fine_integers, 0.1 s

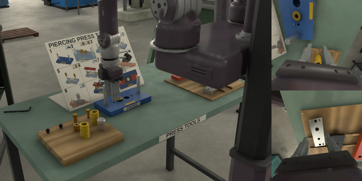R 255 -344 38, 1 0 -100, 100 2 1, 58. L 391 151 79, 0 -1 -100, -99 14 0, 36. Base. Camera -466 813 594, 67 -61 -42, -68 -73 -2
25499,-34432,3818,22018,22386,86,5800,39055,15138,7946,20553,-23701,90,3560,0,0,0

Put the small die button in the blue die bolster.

25484,-34453,3821,22010,22376,73,5800,37878,20234,8487,20826,-23390,-39,3560,6,0,0
